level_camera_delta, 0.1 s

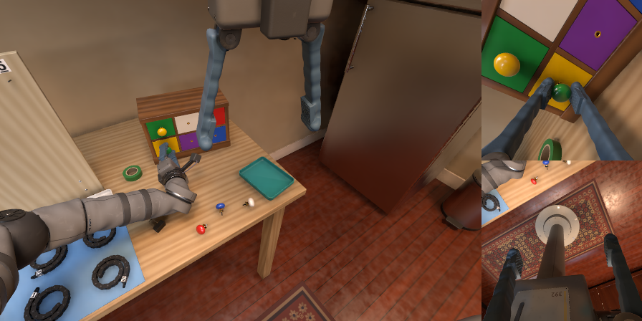R 24 175 238, 0 100 0, 96 0 27, 124. L -259 560 621, -36 13 92, 42 91 3, 24. Camera 1430, 0 70 71, 100 0 0

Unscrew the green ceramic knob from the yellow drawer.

R500500500 L500499500525492440494
